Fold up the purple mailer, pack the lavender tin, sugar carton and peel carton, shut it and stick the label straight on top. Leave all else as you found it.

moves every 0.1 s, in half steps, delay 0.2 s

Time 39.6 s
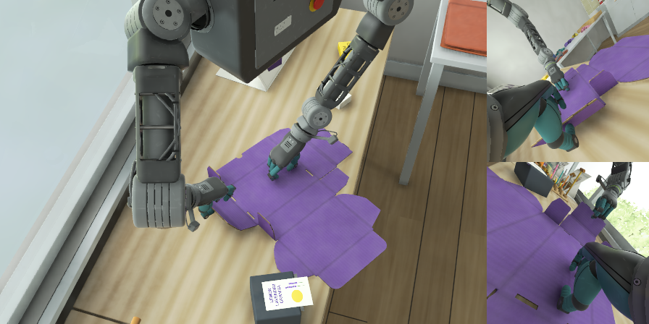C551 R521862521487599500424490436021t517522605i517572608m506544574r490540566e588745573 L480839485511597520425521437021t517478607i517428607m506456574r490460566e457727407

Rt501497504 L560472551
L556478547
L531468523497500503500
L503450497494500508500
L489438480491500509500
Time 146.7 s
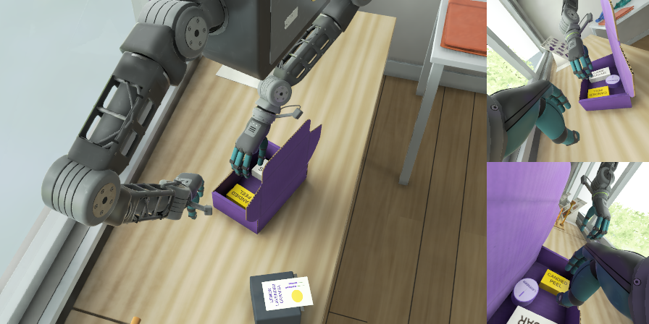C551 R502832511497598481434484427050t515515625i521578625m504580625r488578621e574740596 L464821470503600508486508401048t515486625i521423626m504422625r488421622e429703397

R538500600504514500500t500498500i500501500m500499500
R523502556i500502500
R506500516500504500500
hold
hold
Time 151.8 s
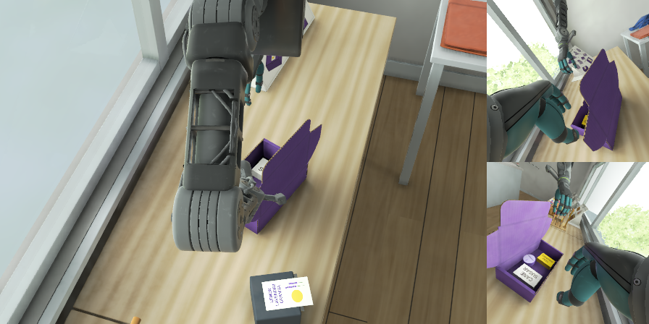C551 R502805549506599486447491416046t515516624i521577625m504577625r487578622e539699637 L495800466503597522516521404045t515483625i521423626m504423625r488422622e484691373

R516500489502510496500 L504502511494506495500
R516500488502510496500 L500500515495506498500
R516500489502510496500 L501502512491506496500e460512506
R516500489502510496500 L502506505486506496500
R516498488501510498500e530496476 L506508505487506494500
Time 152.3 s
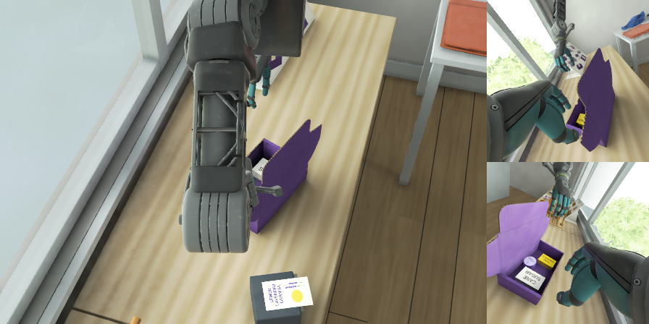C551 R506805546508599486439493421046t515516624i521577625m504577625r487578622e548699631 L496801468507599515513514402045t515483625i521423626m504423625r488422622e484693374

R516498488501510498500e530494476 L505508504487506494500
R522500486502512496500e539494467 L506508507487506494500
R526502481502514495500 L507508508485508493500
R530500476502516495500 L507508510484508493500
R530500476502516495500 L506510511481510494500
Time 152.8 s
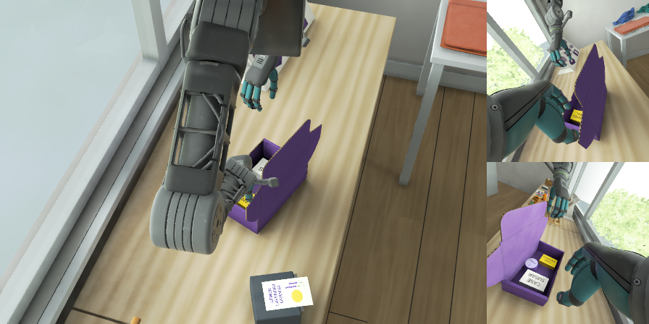C551 R512805542510599486430497428046t515516624i521577625m504577625r487578622e558697623 L498803469514599501507501400045t515483625i521423626m504423625r488422622e472697378

R532500477502516495500e544486452 L506510511481510494500
R531502479502516495500e527490468 L506510511484510493500
R532500477502518495500e514494484 L505508509487506494500
R534500473502520495500e506500492 L504504506493504497500
R536500472502520495500e506500492
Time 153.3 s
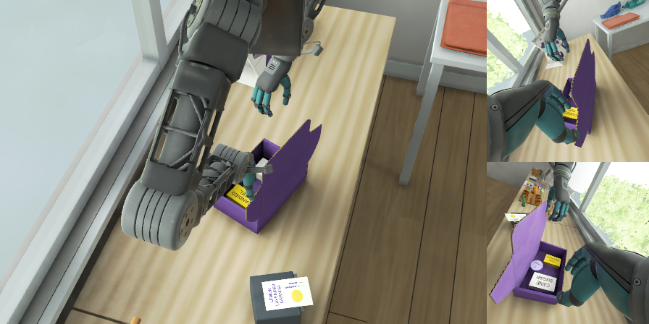C551 R519805537512598487421502438046t515516624i521577625m504577625r487578622e567695613 L499805471518598487499487401045t515483625i521423626m504423625r488422622e461703385

R535500472502520495500e506504487
R535500472502520495500e507504484
R541502468503524493500e512504479 L498500499
R565502452505534489500e519504462 Le492498503
R576500442506542487500e521506453
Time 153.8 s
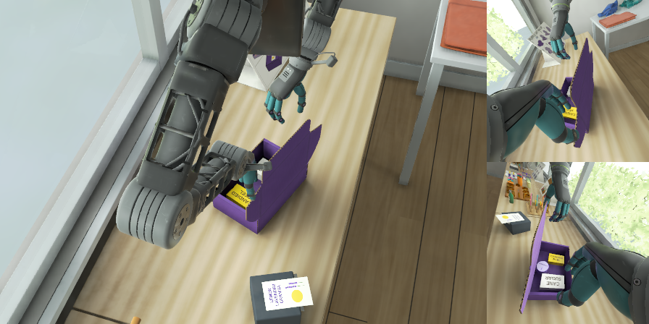C551 R529805529515598487412507454046t515516624i521577625m504577625r487578622e569695609 L499805471518597486499486401045t515483625i521423626m504423625r488422622e461703385

R555498456503530493500
hold
hold
hold
R501504498 L503504499
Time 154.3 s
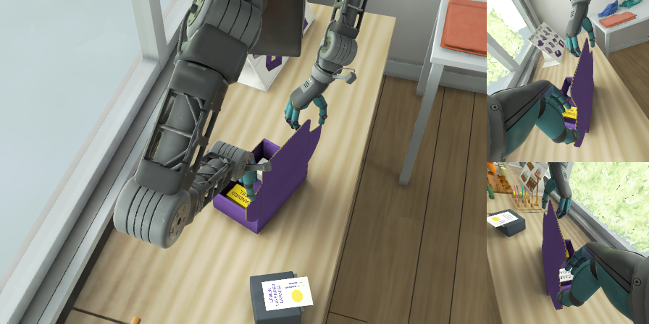C551 R539805521518597486405513472046t515516624i521577625m504577625r487578622e572696603 L499805471518597486499486401045t515483625i521423626m504423625r488422622e460703386

R503522499498498499500e487522505 L503522497500502500500
R506544496e473542506 L506542496500504500500
R505556498500496500500e466552507 L508556497500504500500
R506554496500494500500t500501500r500499500e464550506 L508554497501506498500t500499500m500501500r500501500
R501534498497480503500t500506500i500497500m500499500e454544530 L504534500504522495500
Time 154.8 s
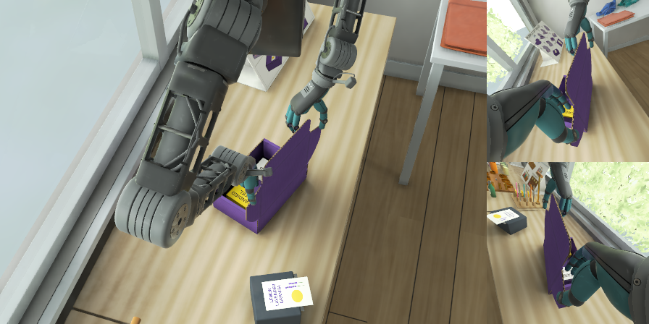C551 R540812521518597486405513470046t515516624i521577625m504577625r487578622e568703603 L500812470518597486497486401045t515483625i521423626m504423625r488422622e460707388

R495512502493464506500t500501500i501500500m501500500e448530547 L498510505507538494500
R489498504490454507500i501500500m500499500e453518551 L492498507510546493500e412494555
R494496504491454505500t500499500i500500501m500500501r500496500 L497496507510546493500t500498500i500502500m500501500r500502500e412492564
R493496501491456505500t500505500i499497500m500499500r500498500 L498496505508544493500t500494499i500504499m500502499e415492574
R492496503491460505500t500511498i500494499m500497499 L495496506507540494500t500490498i500507499m500503499
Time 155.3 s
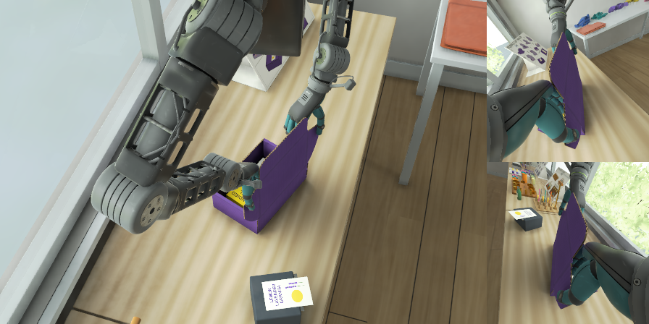C551 R540816521518597486418507444044t516518624i521577625m504577625r487576622e557710612 L501816471518597486467493406044t515483625i520423626m504424625r488423622e444708400

R490496502491464505500t500515498i500491499m500496499 L493498506505538494500e440490565
R490498502494464504500t500517496i500490498m500495499r500498500 L495498506505538494500t500489498i501507499m500503500r500502500e460494550
R488498501494460504500t499513497i500491498m500496499 L496496509507540494500t500485497i501509498m500504499e469498545
R487498501491458505500t498505499i500496499m500497500 L497496512507542494500t499488498m500504500e470500548
R485496500491462505500r500497500 L498496514507540494500t499489498i500507499m500504500r500506500e475502546
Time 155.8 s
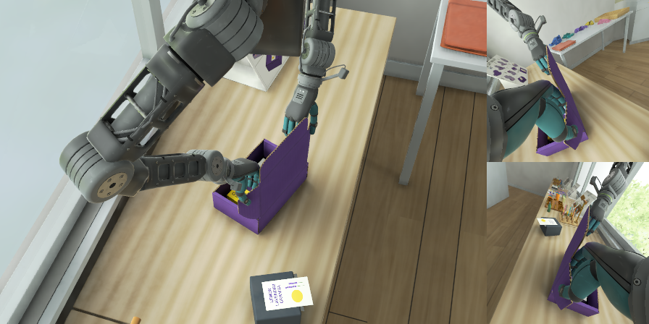C551 R538816522518597486441500419023t518531622i520567624m504571624r487574622e544714621 L499816473518597486437500422028t517473623i520430624m504429624r488426622e431707414

R480498500495476502500t498502500r500493500 L497496521505526494500r500507500e491508529
R471498500498494499500t498506499i501498500m500498500 L496498529502508496500t499489497i500504500e509514504
R467500496501510498500t499514496i501495499m500496499 L497498531498492499500t499488496i500503499m500502499e526520481
R468500492503518497500t500520493i500492498m500495498 L501500533497482503500t499485495i500503499e536524468
R473500488503522497500t500521492i500493498m500496499e527500484 L500500529497478503500t500484494i500504499m500503499e540522465
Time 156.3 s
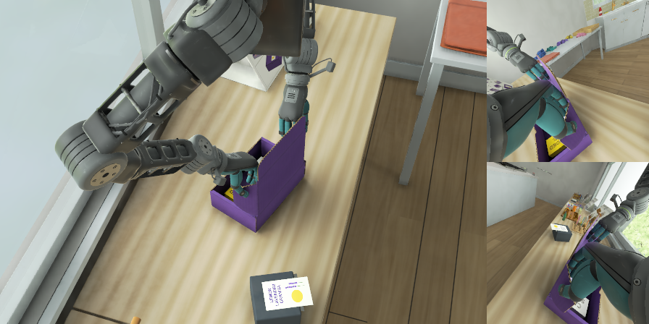C551 R532816522519597486452496412018t518532623i521561623m504567624r487566622e532718626 L497815479519597485427504432016t518467622i520439623m504433624r488433622e430709418

R474498489503522497500t500521492i500493498m500495499r500497500 L503498523497480503500t500489496i500501500m500501500e538520469
R484498491503520499500i500495499m500495500r500496500 L502498516497482503500t500486495i500505499m500505499r500505500e535514470
R487498494503514499500t501514495i500495499m500495500r500495500 L500500509498486504500t500486495i500506499m500505500e528512475
Rt502515494m500496500r501495498 Lt501483494i500507498m500506499r500505498e515506485
Rr501495498 Lt501482493i500505499m500505499r500506498
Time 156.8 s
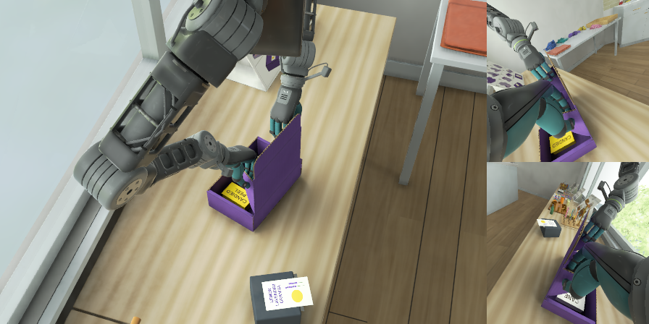C551 R528816521519597486441500420002t516541621i521554622m504560623r487564622e538717623 L497816482518597485437500423005t516462621i520445622m504438623r488434623e438713411

Rt503514495i500498500r500496499 Li500504499
R500500500500500500500t502513496i500500501m500499500r500499500 L500500500500500500500t501483494r500504499
Rr500498500 Lm501503500
Rt503514495i499497500m500498500 Lt502482493i500504499
Ri499495499 Lt501482493i500506499m500504500
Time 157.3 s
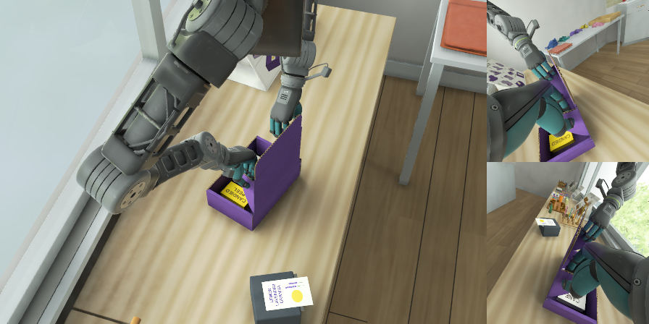C551 R528816522519597487441501419001t516541622i521554623m504559623r488563622e537717623 L497816482518597485437500423001t516460622i521447622m504441623r487436622e439713410

Rt503514494m500497499r500497499 Li500506498m500504499
Rt502513496i500497499m500498500r500498499 Lt501484493i499505498
R494500493500504500500t502506498i500501500m500500501r500499500 L504502506500496500500t500491497i499500500m500501500r500501500
R492500488499506502500t502505499m500501501 L507500510500494500500t500493498i500499501e519510491
R494500489499506502500 L507500510500494500500t500492497i500499500e524512486
Rt500507498m500499499r500497499 L505502504t501488496e522510486
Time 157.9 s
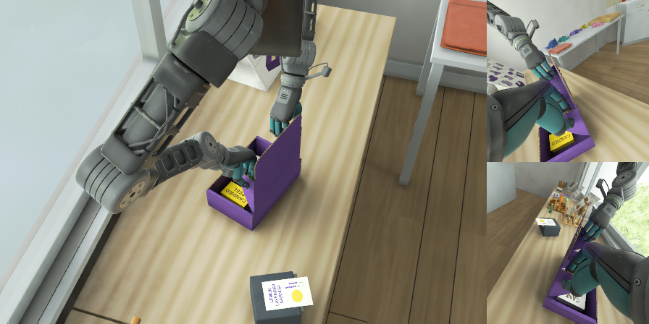C551 R528816522519597487440501420002t516539623i520554623m504559625r487563622e538717623 L497815482518597485437500422002t516462623i520448623m504442624r487436622e440713409

R498502499t502517494i500495498m500497498r500496498 L497502501t503478491i500505498m500502499r501503499
R500502500t503524489i500491496m501494497r501495498 L498502499t503474488i500507497m500504498
R500502500t504524489 Lt503475489i500507498
L501500503m500505498
Ri499493497
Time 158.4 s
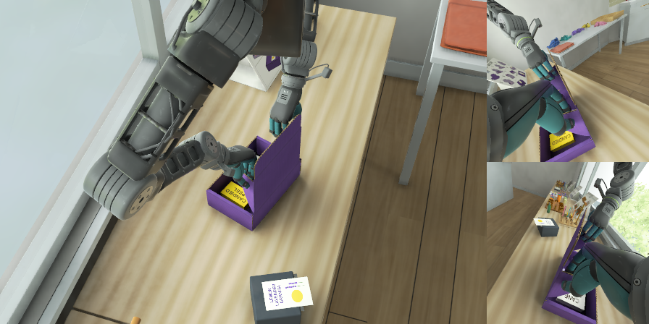C551 R528816521518597486439500421000t515540623i521551622m505557623r488562622e539717622 L497816482518597486438500421000t516461623i521449622m504442624r488436622e442714407

Rt503522490 Li499506497r500503499
hold
R492504499494502493500 L498506505496498494500t504476489e498506510
R479510508485502480500r500496499 L482514516487498481500e487514534
R462518520477502468500t504522490 L466524527476498470500e481524557
R459524523474502464500 L465528528473498466500r500502500
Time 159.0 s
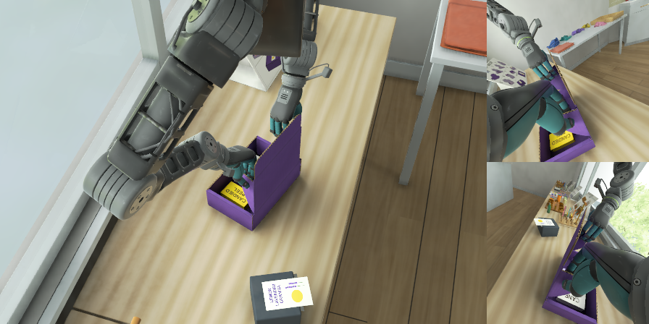C551 R528816522521596484439500421000t514540623i520552622m505557623r488561621e535717624 L497816482521596484439500421000t516461623i520449622m504443624r488436622e441715410

R466524518473502466500t505522490 L474528524475498467500
R473522512475502467500 L480528520477498468500
R471524511477502468500 L480528520477500468500
R464532517477504468500 L476538520475500467500
R459540519474504469500 L472548523475498467500
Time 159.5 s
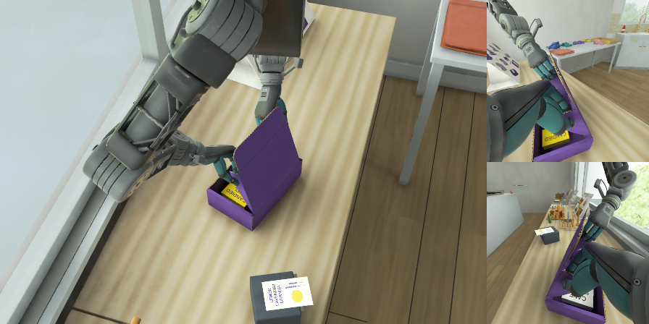C551 R521820527547581465439501421000t514540623i520551622m505556623r488561622e508721630 L489820488546582465439501421000t516461623i520449622m504443624r488437622e439722425

R459544519482502477500r500496498 L474550524482498477500
R465538515 L482544520
R475526506 L492532512t504476488m501506497r500503500
Rr500497499 L499516506
R491502496500502500500
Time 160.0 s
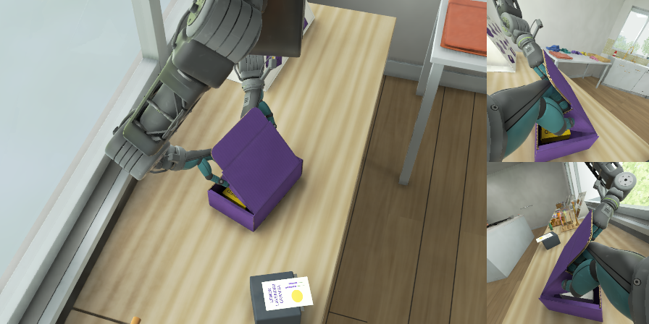C551 R514829533560566455439502421000t515539623i520551622m505556623r488561621e493725624 L482830493561566455439502421000t516460623i520448622m504443624r488437622e445731444

L505504502m500506497r500504499
hold
hold
Lt502484493i500504498m500504498r500502499
Lt500496499i500501500m500501500r500501500
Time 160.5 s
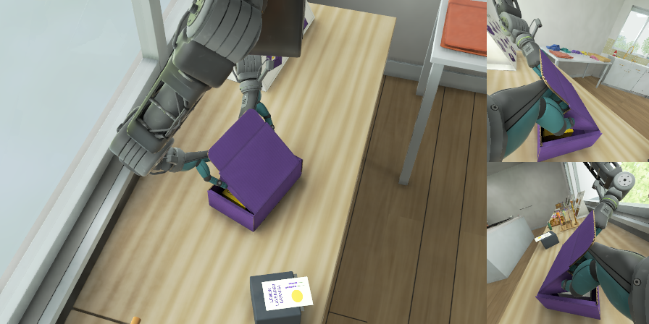C551 R513830533561565454439502421000t515539623i520551622m505556623r487561621e493725624 L482831493560566455439502421000t517460622i520448622m505443624r487438623e445731444

Lt500501500i500498500m500498500r500498500
Lt500503500i500496500m500496500r500496500
Lt500502499i500495500m500495500r500494500
Li500497500r500496500
R495502496t503522490i500492497
Rt503523490i500491497m499496499
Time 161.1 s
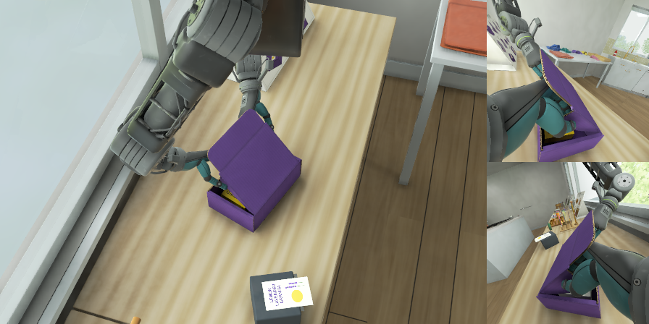C551 R513829533560565454439501421000t515540623i520552622m505556623r487560621e493725624 L482831494560566456439502421011t516468623i520444622m504439624r487433623e445731444

Ri500490496 L493496501t500504500i500492502m500494501r500496499
L473480512t499507501i500490503r500497499
L451466517t499507501i501490502m500495501e471480507
L436462511t499504501m500497500e465476504
L437466489501496503500t500509500i501490500m500492500r500494500e468474475
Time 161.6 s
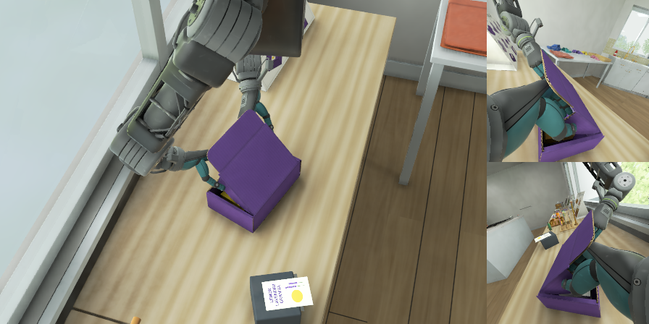C551 R513829533560565454439501421000t515541623i520552623m504556624r487559621e493725624 L479828495560566456439502420026t515475624i520436625m504433625r487429622e443729445

Ri500487495m501495499r500499500 L453470453511484514500t500510500i500488500m500489500r500491500e473464405
L470468425521472522500t500501500i500496500m500497500r500498500e488450346
L493468413529462528500t500509500i500489500m500490500r500490500e517444319
Rt501523490m500496498r500499500 L515470421534458531500t500512500i500487500m500487500r500487500e552444324
L546474431538458528500i500486500
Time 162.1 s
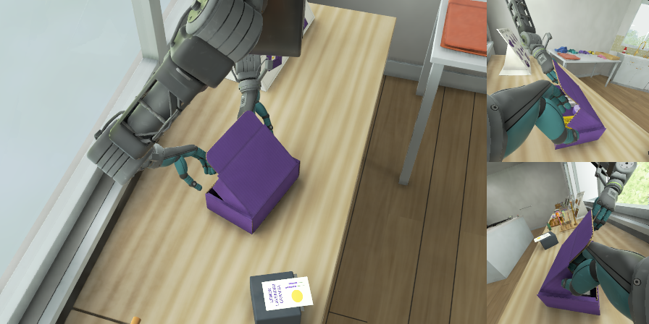C551 R512829532560565454438501421000t516541623i520553624m504555624r488557620e493725624 L467820487557576470450504414044t515483624i521424625m504424625r487423622e438719419

L565480443540458524500t500501500i500499500m500499500r500499500
L573488465539460522500t500509500i500492500m500492500r500492500
L575496483535464520500t500512500i500490500m500489500r500489500e606490434
Rt500522489i499486493r500498500 L575502503531468518500t500511500e603504461
L581510525532472517500e608524485
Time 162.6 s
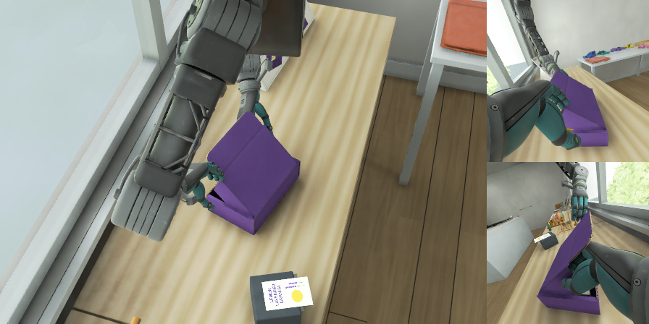C551 R512829532560565454438501421000t516542623i521554624m504555624r488557621e493725624 L481815475539590520483528406081t515501625i521405625m504406626r487405622e463710389

L587516545532474517500
L586524567532476517500
Rt501522490i501485493r501498499 L584526577532476517500
L584528586532476517500e650556576
L580526580528478515500e650544591
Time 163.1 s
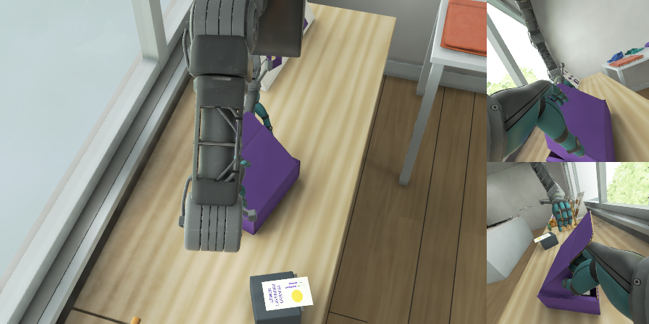C551 R512829532560565454438501421000t515541623i519553624m504555624r487556621e493725624 L499819486521585548497549413090t515506625i521401625m504401625r487400622e493720392

L554516550517486510500e600524566
L519506517
L496502498
hold
hold
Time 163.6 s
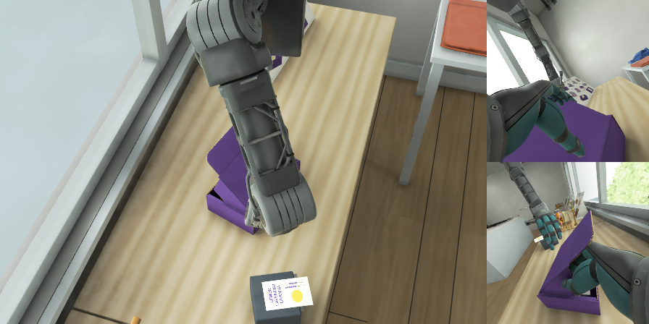C551 R512829532560565454438501421000t515541623i518553624m504555624r488556621e493725624 L511822500506577563503563423090t515506625i521401625m504401625r487400622e513726405

L495516496500498500500
L488538488500494500500e518516534
L488550488498494499500e523522547
Rt500521491i501484493r500499500 L496544494e519520546
Rt500510496i501493497m500498499 L498528499e510514531
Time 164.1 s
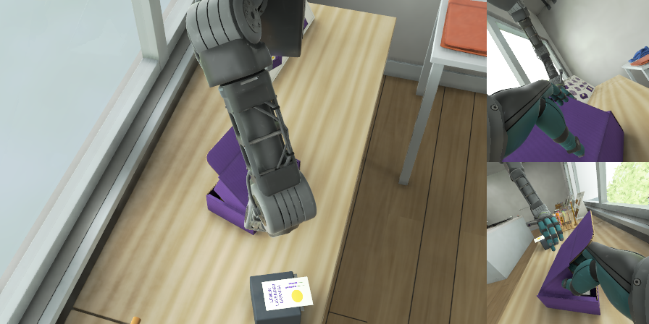C551 R512829532560565454438501421000t515541623i518553624m504555624r488556621e493725624 L509829498505577563505563423090t515506625i521401625m504401625r487400622e515728410

Rt501500500i501500500m500501500r500501500
Rt501498500i501503500m500503500r500503500 L495510502
Rt500496500i500504500m500505500r500505500 Lt495502499
Rt500491500i500509501m500507501r500506500 L494506504504500502500
Rt500491500i502509501m500506501r500505501 Lt494503498
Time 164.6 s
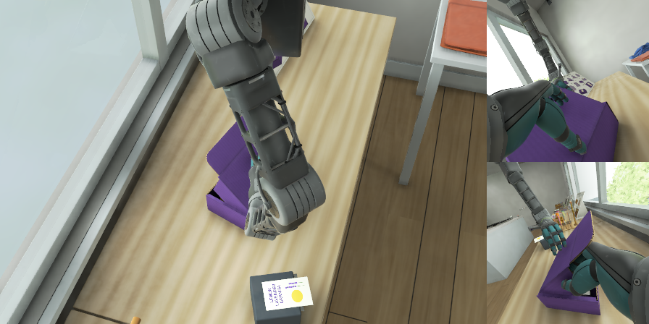C551 R513830532560565454438501421003t515539624i518555624m504557624r488558621e493725624 L510832498506578562506562421088t519504625i521401625m504401625r487400622e517729413

Rt500494501i502505501r500504501 Lr500501500
Rt500497501i502502501m500502501 Lt496501499
R488490512t500494501i501505501m500506501r499506500 Lt495501500
R474474530t500495500m500506500
R466464551
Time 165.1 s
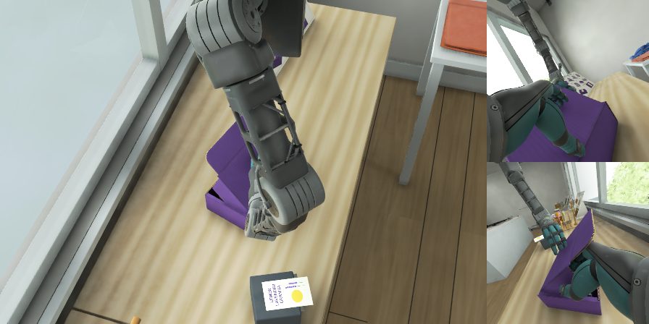C551 R512829533560565454438501421022t515528624i521565625m504565626r488566622e493724624 L510832498505578563506562422090t516506624i521401625m504401625r488400622e517730414

R475464561t500500499i501500500m500500499r501500500 Lt496501499r500501500
R496454562501504512500t500494500i500506500m500505500r500506500
R521434555504508530500
R537424545506512544500e617420567
R529432528508512545500e609430544 Lt496500500
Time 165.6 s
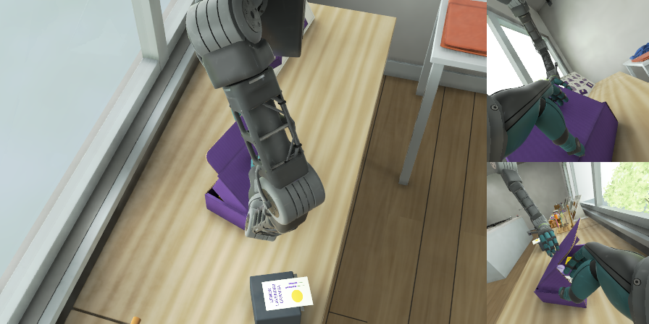C551 R509818546552571453436497423037t515521624i521573626m504573625r487574622e498711638 L509832498505578563506563422090t515506624i521401625m504401625r488400621e517730414

R516442514507510543500e594442525 Lr499501500
R511446500506510540500t500495500i500505500m500505500r500505500e583456511
R501448478504510541500e577472499
R487452450503510543500e573494484 Lt498500500
R473462424500510544500e576518466
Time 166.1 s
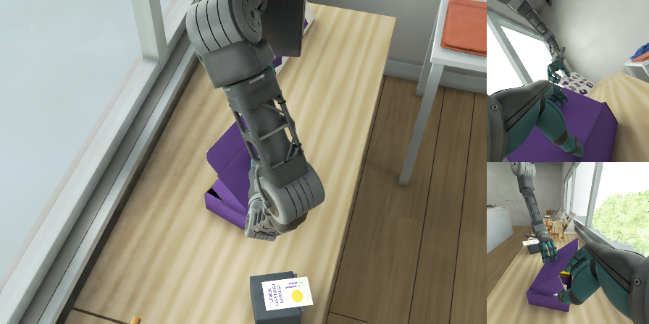C551 R511803548518587454433477429047t515516624i521578626m504578625r487579622e521697644 L510832498505578563506563422090t514506624i521401625m504401625r488400621e517730414

R460474408499512541500
R451484399501510538500 Lr499501501
R445492397502508534500 Lt499500500
R442502395503506528500
R442512395503504523500
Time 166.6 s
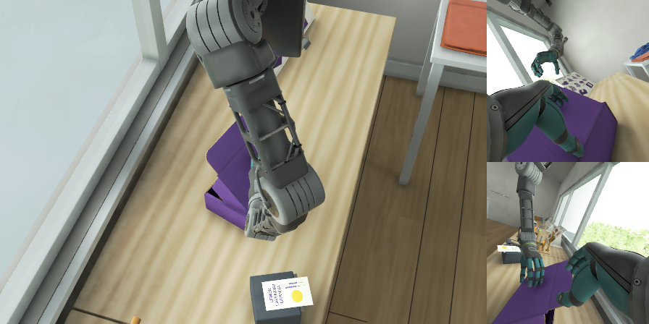C551 R502797528487588455438457435050t515515624i521579626m504579625r487580622e540707630 L510832498505578563506563422090t514505624i521401625m504401625r487400622e517730414

R439518396504504521500
R441524417503502519500 Lt499501500
R451532463502502510500
R456544511501500503500 L493504506500500500500t500501500
R454560534496500494500 L490504509497500501500
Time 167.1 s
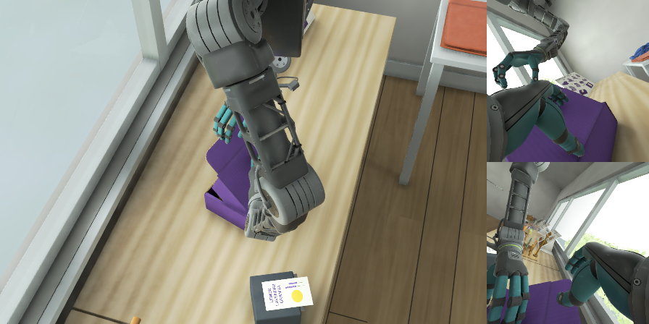C551 R485801504468585458445447435050t515515624i521579626m504579625r487580622e544723609 L510832498505578563505563422089t514505625i521401625m504401625r487400622e517730414

R448574538493500490500 L484506512496500500500t500502499e501502507
R449584536492500488500 L485510513494500499500r501500500e506504511
R456588531492500488500 L491512511495500502500t496501499e505506513
R464590526492500488500t499499500 L493516510495502502500e504508515
R474576519493500490500 L491516509t494500499e501510518
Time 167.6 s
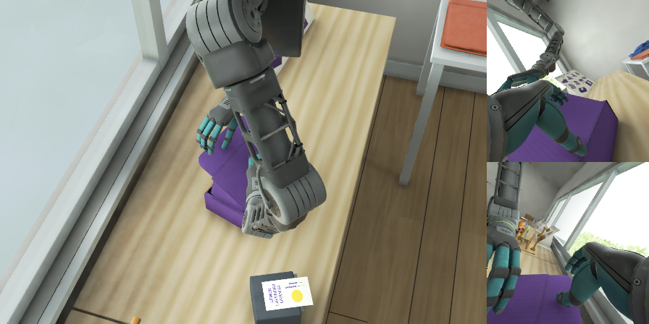C551 R475818511474585454442448438050t516515624i521579626m504579625r487580622e523731612 L508832499506581559506559419091t519507624i521401625m504401625r487401622e519729414

R486544511496500494500 Lt493501499e498510519
R495514506 Lt492501499
L494512508505500502500t491501500
Rt499498500 L492512507t491501500
Lt490501499
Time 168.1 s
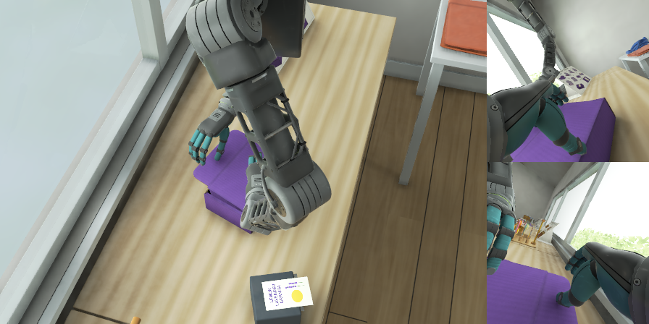C551 R471830513479584450439449440049t515515624i521579626m504579625r487580622e514735609 L508833499506583555506555417089t518505624i521401625m504401625r488401622e520729414

hold
Lt490502499
Rt499497500 Lt490502499
R498500505 Lt489502499
hold
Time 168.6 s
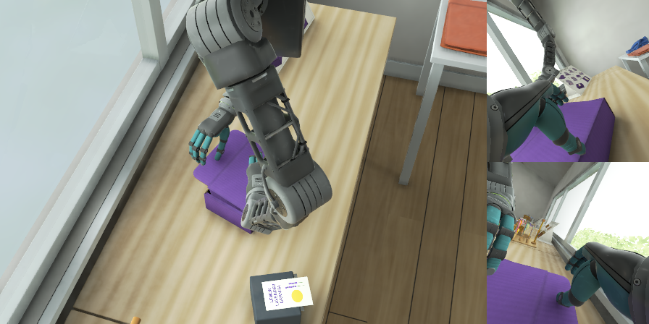C551 R471830513479584450439449440049t515515624i521579626m504579625r487580622e514735609 L509833499506583555506555416089t517505625i521401625m504401625r488401622e520729414

hold
Lt489502498
hold
hold
R491504509500502500500 L485512509507504503500t489502498
R486510516497504497500t499497501 L482512512t488502498
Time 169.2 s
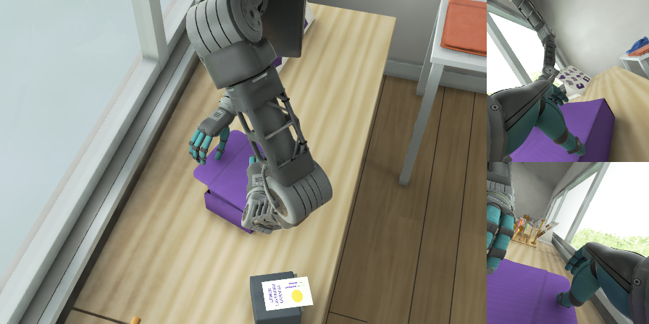C551 R471830514479584450439449440050t515514624i521579626m504579625r487580622e514735609 L509833499507583555507555416089t516505624i521401625m504401625r488401622e520729414

R483522514493502486500 L482512512506504505500
R485532509488500477500 L484512512506504505500
R487536505484498471500 L485514509
R491538505483498468500
R491540505484498467500t501500500 Lt487500499
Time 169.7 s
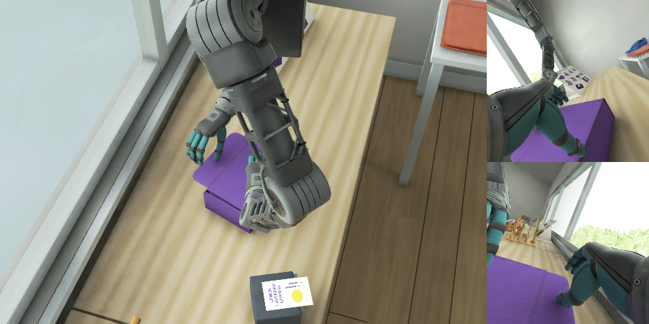C551 R469835515487583446432453444052t514512625i521579626m504579625r487580622e505736608 L508833500508583555505554416091t516507624i521401625m504401625r488401622e519729414

R492542503486498467500t500499499
R501542494494496480500 Lt486499499
R513540486503496493500
R518538484510496502500 L487514505
R511540490515496507500t497492501 Lt485498499
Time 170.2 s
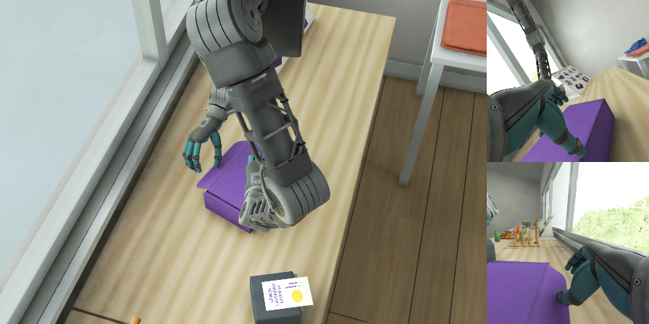C551 R469845515509578438424465445045t517519623i521579626m504579625r487580622e494738600 L508833500508584554505554416091t517507624i521401625m504401625r488401622e519729414

R509542489514496508500t498487502
R515540491513498510500t499484503 Lt484497498
R523536488t501480503
R532530483503500503500t505480502 Lt483497498
R521498483500500504500t508487500 L486510507
